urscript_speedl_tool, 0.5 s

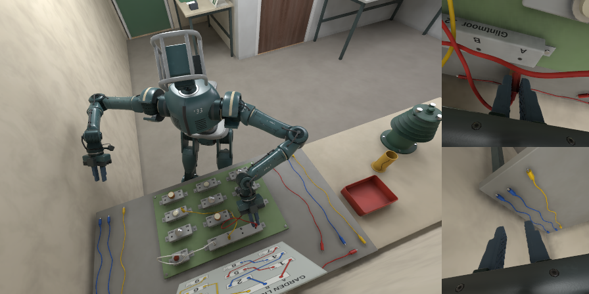R -653 804 440, -5 77 -63, 100 0 -8, 27. L 75 915 246, 20 77 -61, 95 1 32, 12. Base. Camera 1005, -7 80 59, 100 9 0

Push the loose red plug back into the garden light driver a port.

speedl(in_tool([0.000, 0.000, 0.000, 0.00, 0.00, 0.00]), a=5) # right
rq_move(192) # right
speedl(in_tool([0.016, -0.009, 0.021, -0.01, 0.04, 0.01]), a=5) # left
rq_move(254) # left
set_base([0.000, 0.000, 0.000])
